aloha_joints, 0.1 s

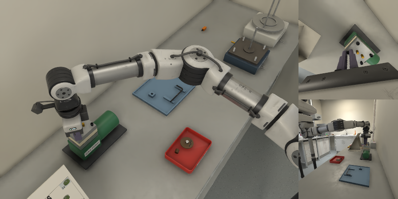R joints 11 99 -91 67 99 -94 6, 820 248 145, -1 -1 -100, 78 -63 0, 9. Torso joints 611. Base. Camera 379 533 866, 36 -55 -75, -82 -57 3
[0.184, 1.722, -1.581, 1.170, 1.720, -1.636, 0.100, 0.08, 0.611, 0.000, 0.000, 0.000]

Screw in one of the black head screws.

[0.186, 1.729, -1.591, 1.172, 1.728, -1.621, 0.666, 0.00, 0.611, 0.000, 0.000, 0.000]
